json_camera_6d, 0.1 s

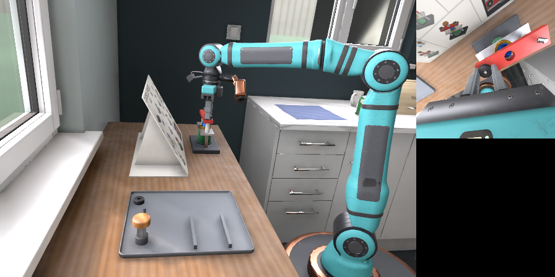R 1 -92 1160, -7 93 35, 18 -34 93, 26. Camera 473, 8 -93 -35
{"arm": {"position": [0.001, -0.092, 1.160], "rotation": [-0.981, -0.129, 0.142, 0.178, -0.335, 0.925], "gripper": 0.026}}

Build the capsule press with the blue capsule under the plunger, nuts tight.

{"arm": {"position": [0.002, -0.091, 1.159], "rotation": [-0.978, -0.134, 0.159, 0.196, -0.332, 0.923], "gripper": 0.000}}
